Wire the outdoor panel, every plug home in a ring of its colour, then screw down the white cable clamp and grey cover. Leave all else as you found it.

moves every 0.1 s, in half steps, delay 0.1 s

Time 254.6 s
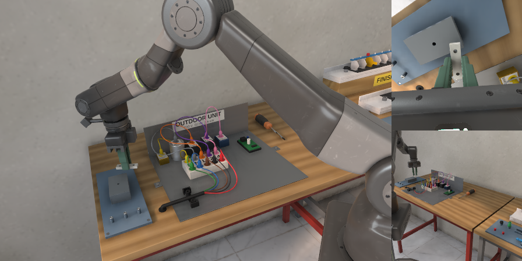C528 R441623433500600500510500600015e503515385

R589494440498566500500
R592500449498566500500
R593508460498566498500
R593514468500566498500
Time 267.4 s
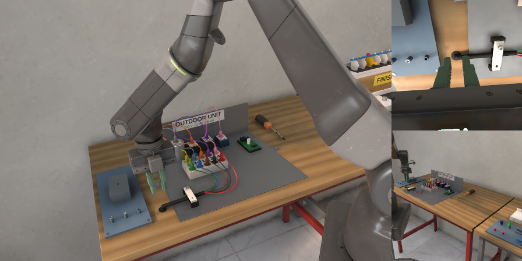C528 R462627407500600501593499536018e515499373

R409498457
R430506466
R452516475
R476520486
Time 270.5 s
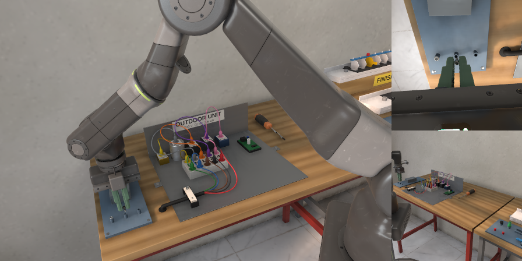C528 R443630398500600500593500536008e503508367

R557474511
R582478517
R600486521
R610490523
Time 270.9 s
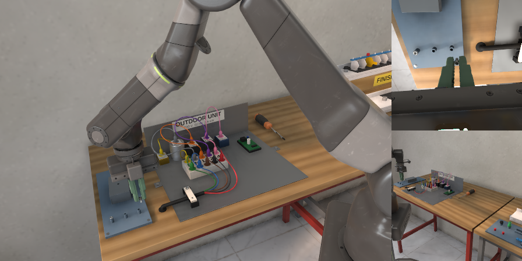C528 R456626401500600500593501535008e510501368

R612492523
R606494522
R594498519
R569508514
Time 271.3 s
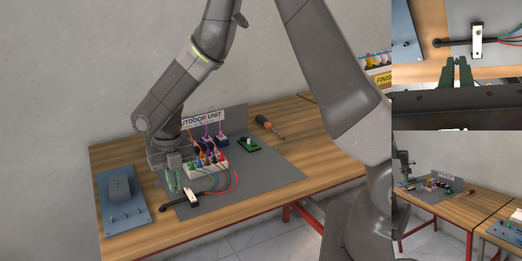C528 R479625406499600499594501535008e522493371

R543516508
R520520502
R508516502
R502508500
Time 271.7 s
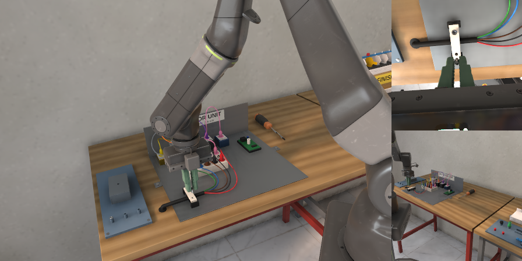C528 R487628408500600500593500536008e525492373

hold
hold
hold
R500502498
R500506498
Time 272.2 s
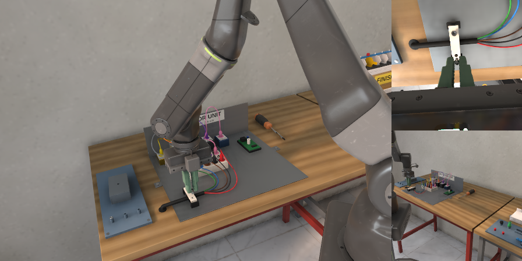C528 R487629408500600500593500536008e524492374

R498508498
R500510498
R500510498
R502510498
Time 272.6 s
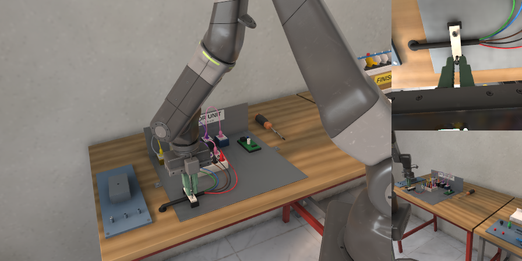C528 R487631408500600500593500535008e523494374

R502510500
R502510500
R502508498
R502506498
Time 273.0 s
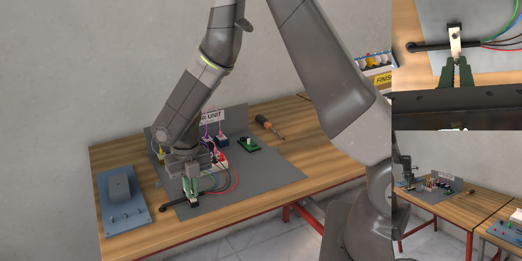C528 R487633408500600500593500535008e521495375

R500504498
R500502500
hold
hold
R500500500
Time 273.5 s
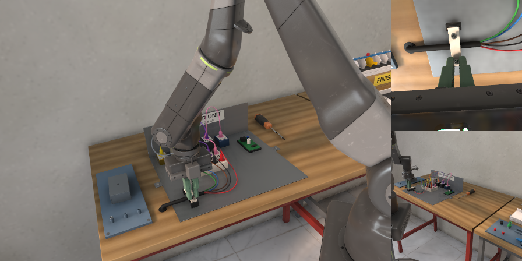C528 R487634408500600500593500535008e520495375

R502498498500500502510
hold
hold
hold
hold
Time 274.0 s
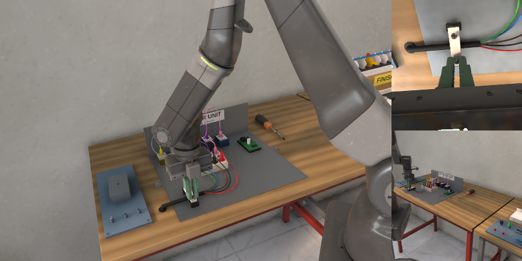C528 R487634408499600499593501536008e521495375

R500500500
R500498500
R500490500
R498482502
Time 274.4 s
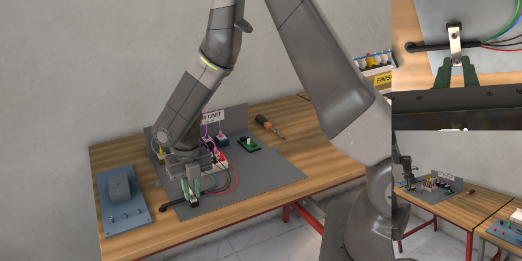C528 R487634408499600499593501536018e521495375

R480470508
R459460517500502500500
R432456530
R409456539500502500500
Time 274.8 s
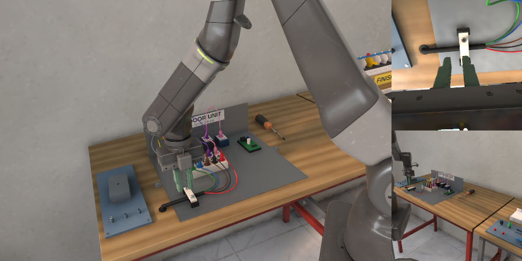C528 R480627410499600499594501535018e522494374

R394460542500504500500
R388464540502504500515
R385474537502504500500
R384482531500504500540
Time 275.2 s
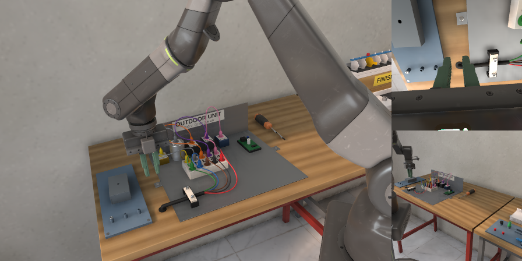C528 R457619419500600500595500532018e516499377

R392496525500504502540
R407508520502502502533
R437524514502502502500
R465538509
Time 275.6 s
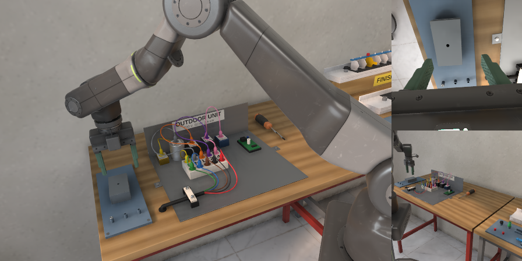C528 R435619425500600500595500530078e503512380

R485536503500502502500
R496526499500502500500
R502514498
hold
